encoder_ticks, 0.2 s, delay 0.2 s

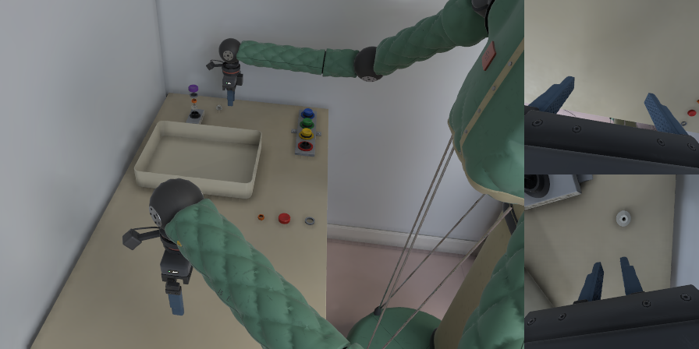R joints 27 39 -14 67 42 -90 -4, 800 -635 865, -1 1 -100, 0 -100 -1, 28. L joints 47 57 -54 108 68 -94 43, 716 368 1075, 0 0 -100, 0 -100 0, 110. Torso joints 916. Base. Camera 543 867 1803, 6 -75 -65, -99 -12 4
2357,2494,1884,2810,2521,1019,2001,28,2580,2700,1433,3277,2826,976,2534,110,916,0,0,2048

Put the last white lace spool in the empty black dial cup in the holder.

2461,2460,1853,2635,2495,1074,1927,28,2580,2701,1434,3280,2826,977,2535,110,916,0,0,2048
